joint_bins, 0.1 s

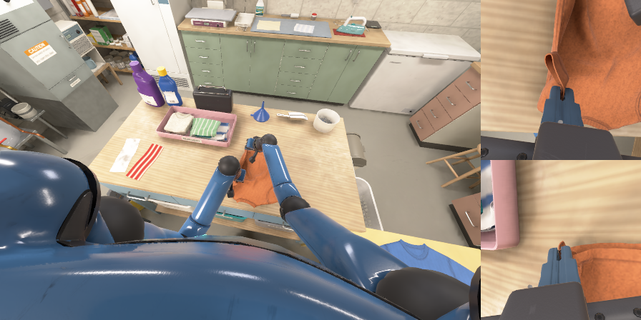R joints -22 29 63 20 -61 14, 648 91 50, 37 47 -80, 15 -88 -45, 3. L joints -20 -5 124 -3 -104 15, 419 103 99, 26 -4 -97, -7 -100 2, 4. Torso joints 791. Base. Camera 97 15 803, 52 11 -85, 21 -98 0

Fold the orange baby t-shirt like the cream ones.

131 127 128 136 129 124 0 121 131 123 123 126 137 14 128 128 128 128
